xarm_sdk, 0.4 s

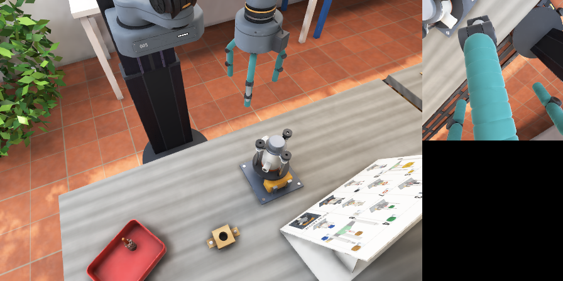R 446 199 1098, 0 -1 -100, -9 -100 1, 128. Base. Camera 894 -88 1581, -55 20 -81, 39 92 -4
arm.set_servo_cartesian([446.2, 198.7, 1097.7, 179.6, 0.1, -5.0])
arm.set_gripper_position(849)
base.move(0.0, 0.0, 0.0)

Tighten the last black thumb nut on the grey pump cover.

finish()
